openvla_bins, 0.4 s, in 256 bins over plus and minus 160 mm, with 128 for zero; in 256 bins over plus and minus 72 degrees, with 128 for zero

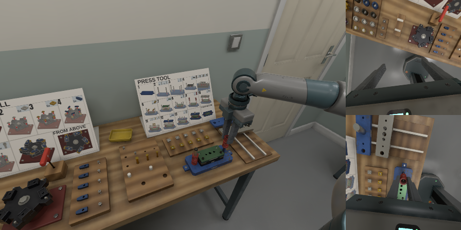R 229 98 670, 0 80 60, 37 56 -74, 24. L -502 194 230, 0 80 60, 68 -44 59, 128. Base. Camera 1420, 0 -79 -61

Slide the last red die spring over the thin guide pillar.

128 149 144 128 128 128 1 128 128 128 128 128 128 255 128 128 128
